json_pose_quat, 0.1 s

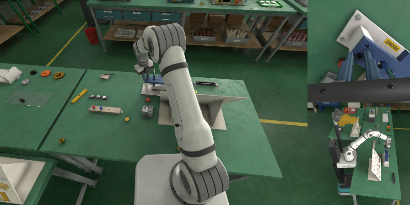R 672 174 130, 0 -9 -100, 55 -83 7, 18. Base. Head -2 53. Camera -2 147 764, 60 -2 -80, -4 -100 0
{"arm": {"position": [0.672, 0.174, 0.130], "rotation": [0.043, 0.957, 0.287, -0.012], "gripper": 0.018}, "base": [0.000, 0.000, 0.000], "head": [-0.036, 0.932]}

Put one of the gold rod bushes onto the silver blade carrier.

{"arm": {"position": [0.672, 0.174, 0.133], "rotation": [0.043, 0.957, 0.288, -0.013]}, "head": [-0.034, 0.932]}
